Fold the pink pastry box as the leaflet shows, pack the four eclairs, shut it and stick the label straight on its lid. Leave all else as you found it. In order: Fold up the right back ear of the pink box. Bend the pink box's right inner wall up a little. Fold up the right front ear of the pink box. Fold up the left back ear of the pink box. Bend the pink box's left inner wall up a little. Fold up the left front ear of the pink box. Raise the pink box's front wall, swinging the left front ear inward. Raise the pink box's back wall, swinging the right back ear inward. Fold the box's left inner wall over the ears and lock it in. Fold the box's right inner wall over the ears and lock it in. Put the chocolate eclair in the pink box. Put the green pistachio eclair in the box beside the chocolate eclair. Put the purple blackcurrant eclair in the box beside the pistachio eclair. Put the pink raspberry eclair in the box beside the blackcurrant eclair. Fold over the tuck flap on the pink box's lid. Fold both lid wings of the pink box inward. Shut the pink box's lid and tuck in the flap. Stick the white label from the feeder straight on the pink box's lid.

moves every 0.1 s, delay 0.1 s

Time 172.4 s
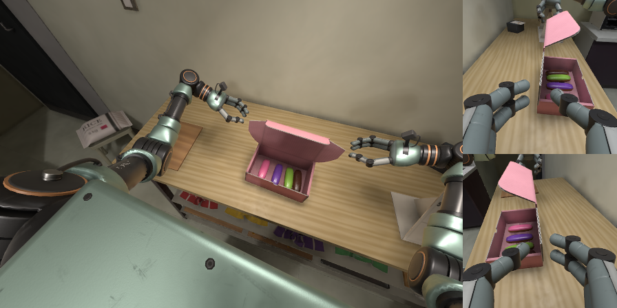C556 R601620335421545542546499589025t500478646i512521647m488521647e602604246 L509621377585541467464500407026t500522646i512479646m488479647e441605319

R487509509501495503500t500504500i500497500m500497500 L516506495500505500500t500496500m500504500
R489507507501496502500t500504499i500497499m500497499 L513506495500504500500t500497499i500502499m500503499
R490504504t500509497i500493498m500493498 L510503495t500491497i500507498m500507498
R491502502501499501500t500504500i500496500m500496500 L507502495t500496500i500504500m500505500
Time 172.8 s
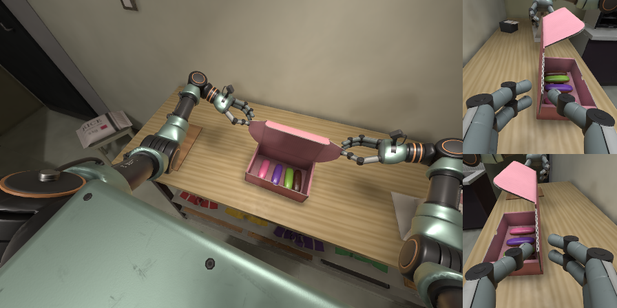C556 R596623338417541537541500591016t500484644i512517646m488517646e598603251 L515624374583540462458500409016t500517644i512483646m488484646e447604319

R492502501t500502501 L506502495
R493502502t500500502i500498501m500498501 L506502495t500499502i500502501m500503501
R496501501t500501501i500497501m500497501 L504501497t500498501i500503501
Rt500504499i500497499m500497499 Lt500496499i500503499m500503499
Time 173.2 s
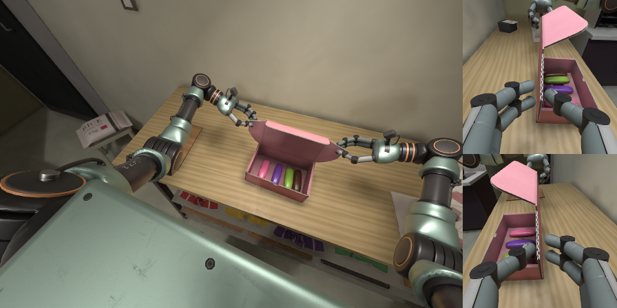C556 R594625339416540537541500591009t500487645i512513646m488513646e597604252 L518625373583541462458500409009t500513646i512486646m488488647e448605318

Rt500510496i500493497m500493497 Lt500491496i500507497m500507497
Rt500502500i500499500m500499500 Lt500498499i500501499m500501499
Rt500505498i500495499m500495499 Lt500494498i500505499m500505499
Rt500511494i500490496m500490496 Lt500487494i500509497m500511496
Rt500517490i500486493m500486493 Lt500482490i500514494m500515493
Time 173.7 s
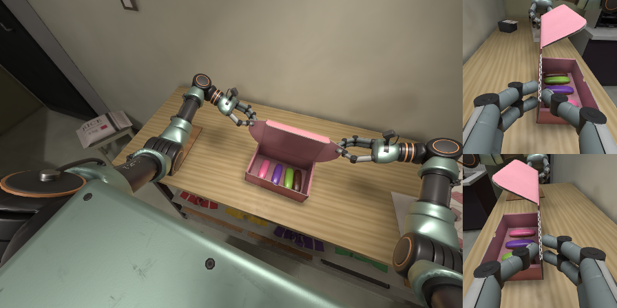C556 R594625339417540537541500591000t500492644i512509645m488509645e597604252 L518625373583541462459500409000t500508644i512491645m488491646e448605318

R499499498500501500500t500516491i500487494m500487494 L499499498500499500500t500483491
R498499495500508499500t500516492 L498499495500492500500t500483491i500513494m500515493
R495499491500516499500 L496499491500484501500
R493499488500520500500 L495499487500480501500
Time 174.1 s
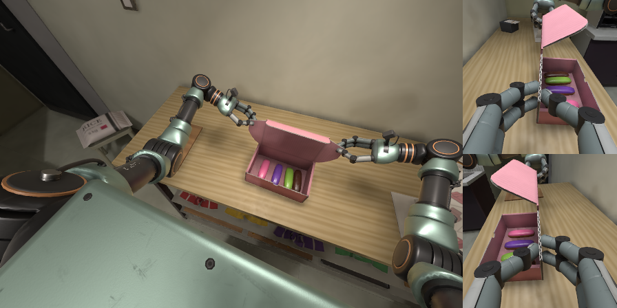C556 R593625338420541543547499588000t500493643i512508645m488508645e596609243 L517625372586541468465500406000t500507643i512493645m488492645e443610312

R492499488500520500500m500486494 L496499486500480500500
R492499490500520500500 L498499487500480499500
R490499492500520501500 L500499488500480499500
R489499493500520501500 L502499487500480500500
